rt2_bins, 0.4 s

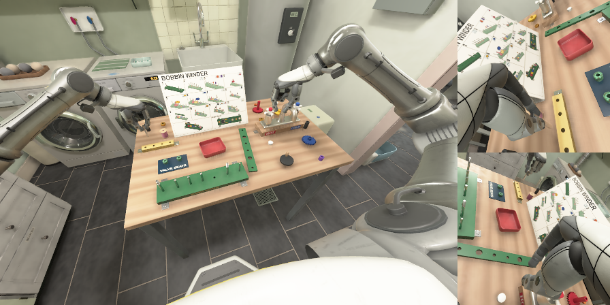R 544 -356 205, 0 0 -100, 57 82 0, 5, tips 16 36 134, 17 66 136, 7 47 80, -11 43 71. L 706 160 119, 1 -1 -100, -30 95 -1, 0, tips 17 -42 134, 17 -61 135, 7 -47 75, -11 -43 67. Base. Head -18 48. Camera 131 -25 513, 64 -20 -74, -30 -95 0

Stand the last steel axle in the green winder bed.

0 128 128 128 128 128 128 243 128 128 128 128 128 128 128 128 128 128 128 128 78 83 135 126 127 93 255 128 128 128 128 128 128 128 128 124 128 127 125 128 128 128 128 128
